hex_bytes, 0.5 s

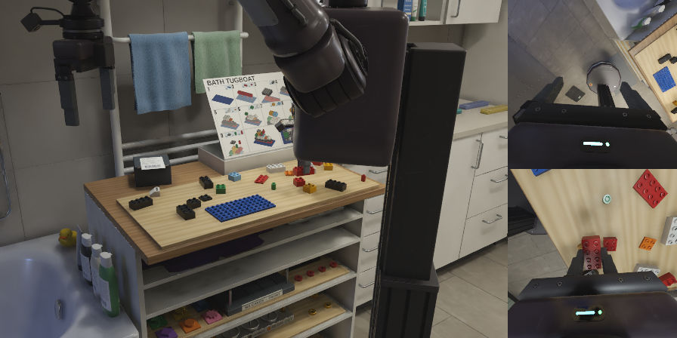R 168 528 1441, 0 100 0, -36 0 93, 30. L -278 194 805, 0 100 0, 21 0 98, 110. Base. Camera 618, 0 35 94, 100 -1 0

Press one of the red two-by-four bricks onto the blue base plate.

D6F65980F80380A645FFF7FB8017FE800800800000800800800
